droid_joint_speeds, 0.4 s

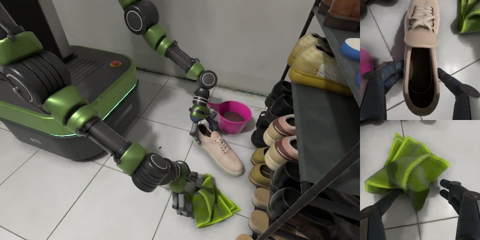R joints 8 19 45 53 -54 49, 627 -220 37, 43 -5 -90, -10 -100 1, 81, tips 0 -49 145, 12 48 146, -12 48 146. L joints -7 25 38 51 -69 33, 603 50 50, 38 -24 -89, -52 -85 0, 57, tips 0 38 144, 12 -36 146, -12 -35 146. Torso joints 24. Camera 673 -497 673, -23 68 -70, 94 34 2

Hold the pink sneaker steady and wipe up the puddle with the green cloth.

[0.00, -0.10, 0.21, -0.06, -0.06, 0.10, 0.33, 0.000, -0.008, 0.000, 0.000, 0.006, -0.002, 0.000, 0.007, 0.000, 0.00, 0.00, 0.00, 0.00, 0.00, 0.00, 0.66, 0.000, 0.016, 0.006, 0.000, -0.014, 0.005, 0.000, -0.012, 0.005, 0.000]
